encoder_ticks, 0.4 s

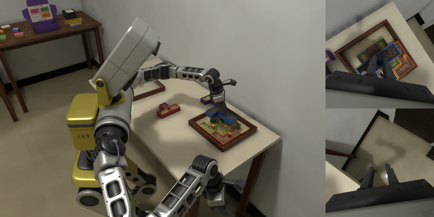R joints 61 75 -53 124 -111 88 56, 430 -330 148, 40 -8 -91, -20 -98 0, 33. L joints 70 46 -62 94 -116 82 28, 565 225 123, 41 -10 -90, -24 -97 0, 18. Torso joints 341. Base. Camera 208 -778 917, 3 79 -61, 100 -4 -1
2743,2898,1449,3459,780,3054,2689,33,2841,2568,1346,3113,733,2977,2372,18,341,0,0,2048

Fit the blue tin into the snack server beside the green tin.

2743,2898,1449,3459,780,3054,2689,33,2845,2575,1361,2932,769,2916,2191,0,341,0,0,2048
